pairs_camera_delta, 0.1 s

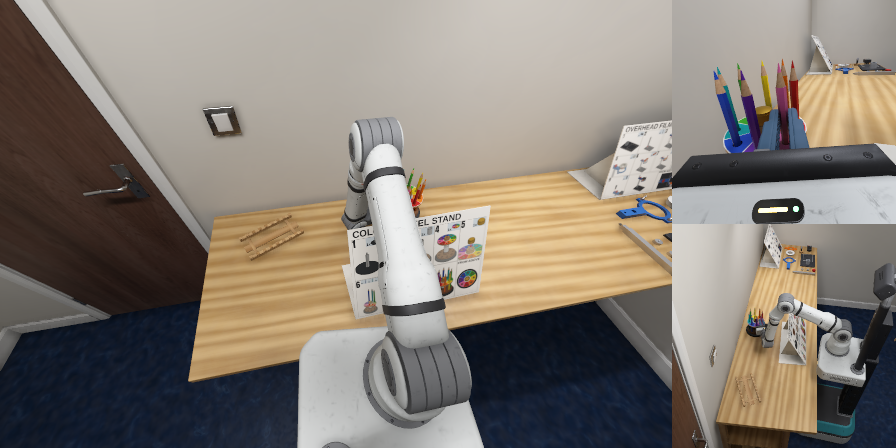R 256 -97 906, 87 -38 31, 49 68 -54, 10. Base. Camera 784, 0 -62 -78

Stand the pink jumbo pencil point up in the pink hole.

position x=+0 y=+2 z=+1 rotation rx=-0.1 ry=+0.0 rz=+0.0 grip=-10 | base forward=+0 left=+0 turn_left=+0.0
